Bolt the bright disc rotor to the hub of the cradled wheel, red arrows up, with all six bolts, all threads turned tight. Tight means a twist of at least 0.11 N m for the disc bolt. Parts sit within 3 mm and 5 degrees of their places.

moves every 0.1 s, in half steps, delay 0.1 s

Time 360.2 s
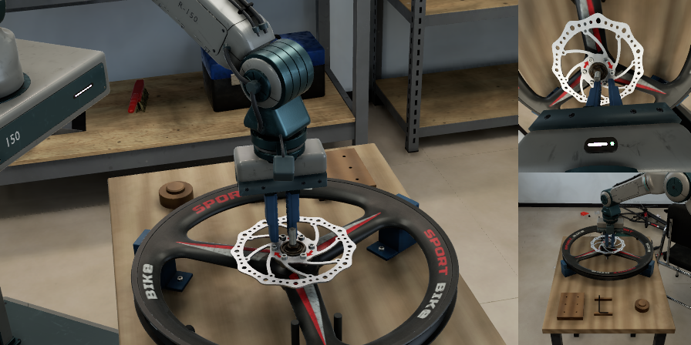C530 R503666486500600500403500477013e440571534

R499500501499386499500
R500500500499400499496
R500500500500478500500
R500500500501562501491
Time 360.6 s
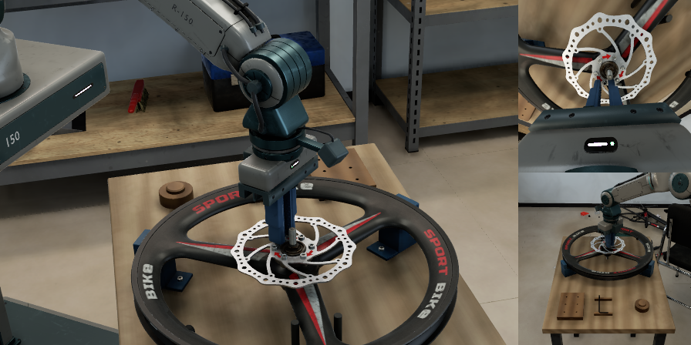C530 R503666486501600499448500415009e436571530

R500500500501604501500
R500500500500614500500
R500500500500614500500
R500500500500598500500
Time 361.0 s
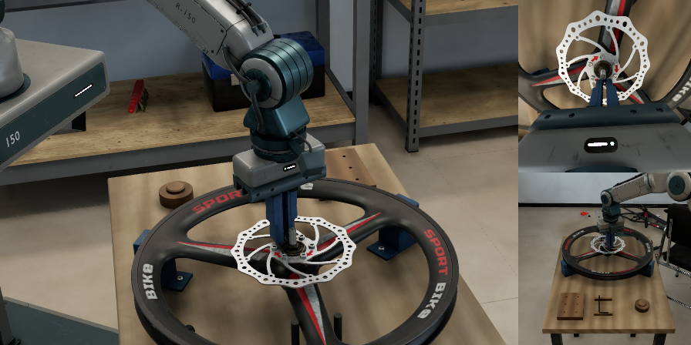C530 R503666486500600500409500459006e439571533

R500500500500522500500
R499500499500438500510
R499500499500396500506
R500500500500388500500e479504473
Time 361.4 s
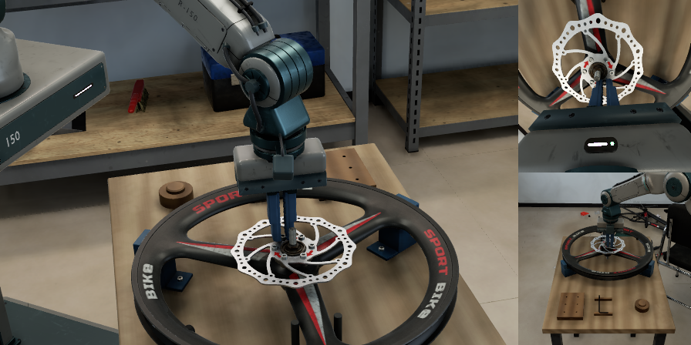C530 R503666486500600500403500476006e440571535

R501500501500386500500
R499500499500400500497
R500500500500478500500
R500500500500562500492
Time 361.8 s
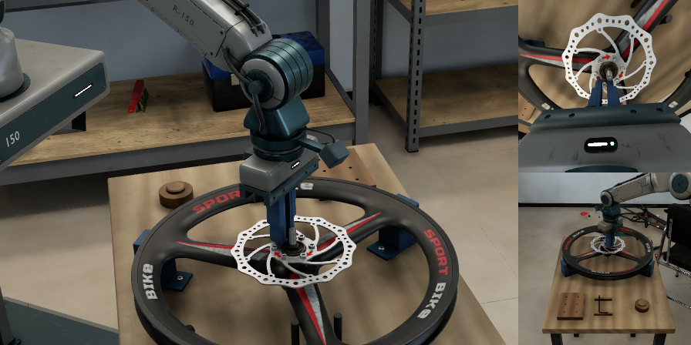C530 R503666486500600500448500414008e436572530

R500500500500606500500
R500500500500614500500
R500500500500614500500
R500500500500598500497
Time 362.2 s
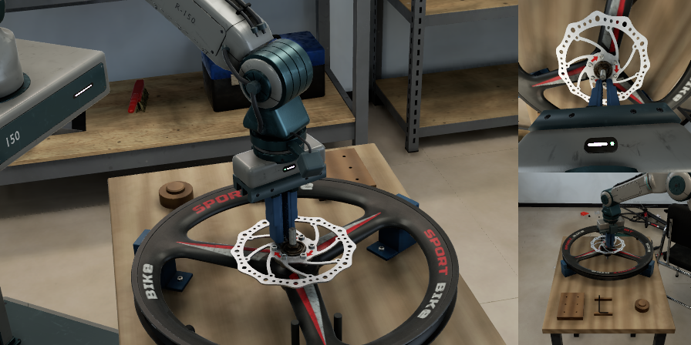C530 R503666486500600500409500459007e439571533

R500500500499522501500
R500500500499438501506
R500500500500394500500
R499500499500386500500
